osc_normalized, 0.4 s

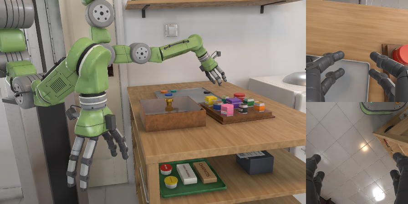R 451 -266 927, 0 0 -100, -1 100 0, 126, tips 18 -74 147, 18 74 147, -18 74 147, -18 -74 147. L 475 672 964, 41 40 -82, 70 -71 0, 46, tips 18 31 147, 18 -31 147, -18 -32 147, -18 32 147. Base. Camera 830 -648 1226, -49 83 -27, 87 50 -4

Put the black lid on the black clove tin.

[0.000, 0.002, 0.000, 0.000, 0.000, 0.000, -1.00, 0.000, 0.000, 0.000, 0.000, 0.000, 0.000, 0.000, 0.000, 0.000, 0.000, 0.000, 0.000, -0.348, 0.462, -0.081, 0.004, -0.008, 0.010, 0.27, 0.000, 0.000, 0.000, 0.000, 0.000, 0.000, 0.000, 0.000, 0.000, 0.000, 0.000, 0.000, 0.000, 0.000, 0.000]
